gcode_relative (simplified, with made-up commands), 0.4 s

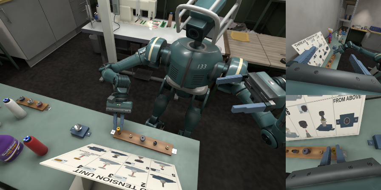R 521 -181 913, 65 26 -71, 38 -92 0, 16. L 398 159 1200, 45 -87 -20, -89 -44 -7, 110. Base. Camera 776 64 1509, -60 -30 -74, -46 89 2

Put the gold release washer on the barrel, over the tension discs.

T1 G91 G1 X22.9 Y-51.8 Z44.7 A0.0 B0.0 C-8.2 S14.0
